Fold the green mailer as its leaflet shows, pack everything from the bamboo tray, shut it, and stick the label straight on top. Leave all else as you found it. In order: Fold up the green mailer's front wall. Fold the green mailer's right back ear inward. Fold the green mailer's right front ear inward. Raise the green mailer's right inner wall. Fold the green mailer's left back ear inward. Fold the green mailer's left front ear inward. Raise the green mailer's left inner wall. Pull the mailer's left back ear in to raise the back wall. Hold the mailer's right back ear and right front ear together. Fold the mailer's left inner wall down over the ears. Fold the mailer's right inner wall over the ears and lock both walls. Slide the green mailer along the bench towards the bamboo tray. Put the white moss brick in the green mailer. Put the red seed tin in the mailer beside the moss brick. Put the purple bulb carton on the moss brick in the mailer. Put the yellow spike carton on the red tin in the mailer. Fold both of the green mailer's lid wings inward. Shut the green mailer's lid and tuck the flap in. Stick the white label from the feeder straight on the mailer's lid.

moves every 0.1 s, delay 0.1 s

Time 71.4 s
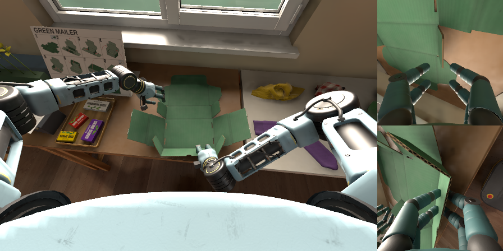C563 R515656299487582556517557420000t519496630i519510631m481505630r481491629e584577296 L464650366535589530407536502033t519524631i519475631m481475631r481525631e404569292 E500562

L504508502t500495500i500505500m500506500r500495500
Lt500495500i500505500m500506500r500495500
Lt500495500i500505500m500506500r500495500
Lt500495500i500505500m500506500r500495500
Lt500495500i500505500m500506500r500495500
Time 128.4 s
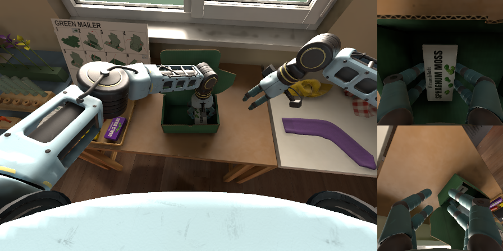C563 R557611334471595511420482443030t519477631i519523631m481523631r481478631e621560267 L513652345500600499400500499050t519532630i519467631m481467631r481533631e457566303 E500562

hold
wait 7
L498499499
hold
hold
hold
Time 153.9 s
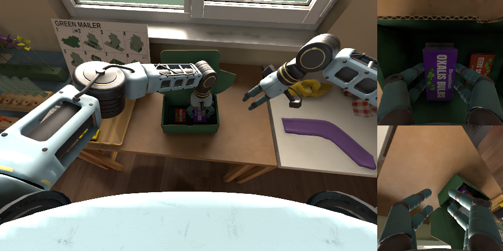C563 R557611334471595511420482443030t519477631i519523631m481523631r481478631e621559267 L513649345500600500400500500050t518532631i519467631m481467631r481533631e454565303 E500562

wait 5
L499499498
hold
hold
hold
Lt500494499i499509499m499509499r499492499
Lt500498500i500503500m500503500r500497500
Lt500501500i500499500m500499500r500501500
Lt500503500i500497500m500497500r500503500
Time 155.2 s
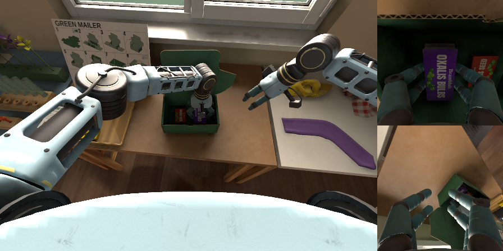C563 R557611334471595511420482443030t519477631i519523631m481523631r481478631e621559267 L513650345500600500400500499052t518533631i519466632m481466632r481533631e455566303 E500562

Lt500505500i500495500m500495500r500505500
hold
Li500498500m500498500
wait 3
L498496498
L498484497
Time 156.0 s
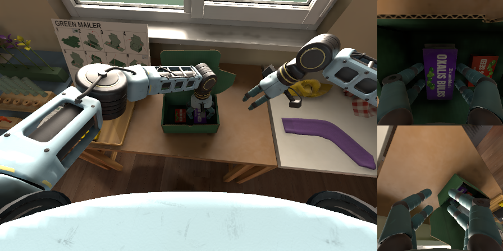C563 R557611334471595511420482443030t519477631i519523631m481523631r481478631e621559267 L513650345500600500400500499060t518538631i519462632m481462632r481538631e454565303 E500562

L499471496e493481506
L499464495
L499466495
L496472495500499500500
L492479496500497500500
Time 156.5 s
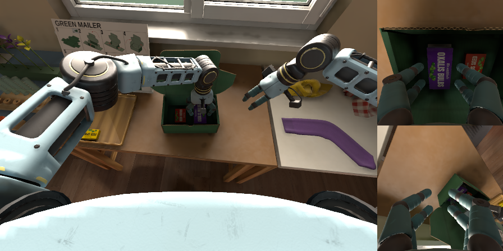C563 R557611334471595511420482443030t519477631i519523631m481523631r481478631e621559267 L513639343500600500400500499060t518538631i519462632m481462632r481538631e450558306 E500562

L484484497500495500500
L476488496499493500500
L466488495499490500500
L457488494499487500500e459485500
L447487493500484500500
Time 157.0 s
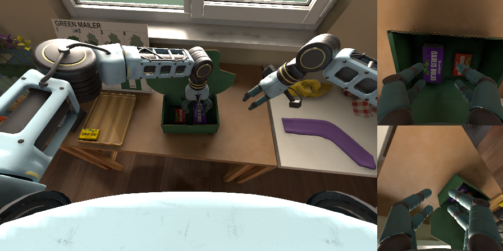C563 R557612334471595511420482443030t519477631i519523631m481523631r481478631e621559267 L503632342500600500401500489060t518538631i519462632m481462632r481538631e439553306 E500562

L439486491500481500500
L433487490500478500500
L430489489499477500500
L429491488499476501500e442489478
L430494487499476501500e445489474
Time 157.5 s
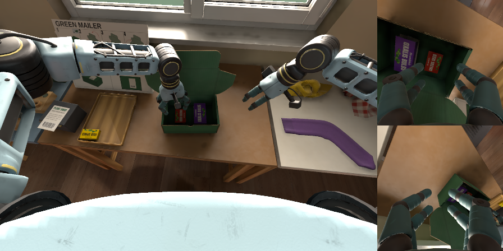C563 R557612334471595511420482443030t519477631i519523631m481523631r481478631e621559267 L477628338501600501408501460060t518538631i519462632m481462632r481538631e415548301 E500562

L431496487499475501500
L433499487499475500500
L434502486499475500500
L435505486499475500500
L436507485500475501500e463501463
